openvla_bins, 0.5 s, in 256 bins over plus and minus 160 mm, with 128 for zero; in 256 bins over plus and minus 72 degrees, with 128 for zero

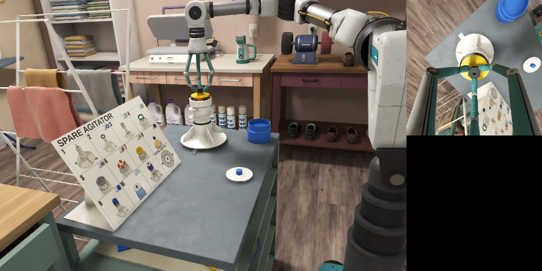R -14 -190 1289, 5 91 41, 5 41 -91, 24, tips 0 -18 198, 17 9 199, -16 10 198. Base. Camera 586, -7 -91 -41

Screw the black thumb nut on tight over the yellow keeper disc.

128 128 128 133 221 170 14 128 128 128 128 128 128 128 128 128 128 128 128
